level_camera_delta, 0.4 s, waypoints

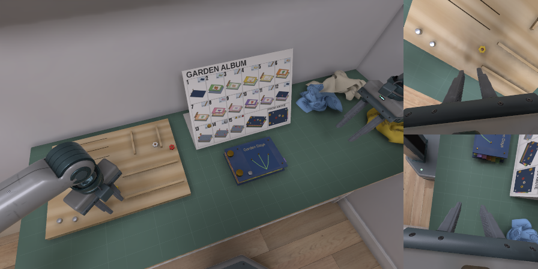R 498 583 426, -24 97 -8, -32 0 95, 50. L -257 652 201, 1 100 0, 52 0 85, 34. Base. Camera 1522, 1 82 57, 100 -1 0

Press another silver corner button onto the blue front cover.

R500500500 L384506468500500501500 B500500500
